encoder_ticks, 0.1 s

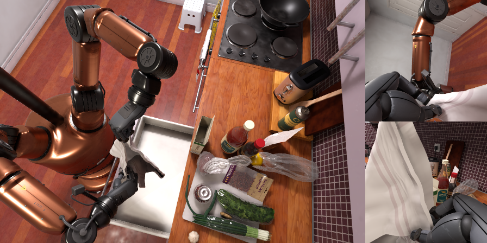R joints -46 49 -31 69 -117 -86 132, 396 188 1160, -67 24 -70, 29 96 5, 1, tips 14 30 105, 17 44 106, 4 43 105, -10 38 102. L joints -10 -10 -19 85 30 86 -98, 354 243 1317, 37 -20 -91, -12 96 -26, 0, tips 16 -33 105, 14 -46 106, 5 -38 53, -9 -36 47. Torso joints 95. Camera 549 261 1833, -29 24 -93, 52 85 6
1522,2607,1693,2829,715,1075,3552,1,14,30,105,17,44,106,4,43,105,-10,38,102,1939,1933,1830,3019,2392,3025,929,0,16,-33,105,14,-46,106,5,-38,53,-9,-36,47,95

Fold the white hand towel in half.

1524,2609,1706,2818,721,1039,3577,0,15,50,97,16,31,100,4,36,102,-10,38,102,1925,1975,1811,2945,2427,3122,867,0,15,-52,97,17,-25,97,5,-38,53,-9,-36,47,95
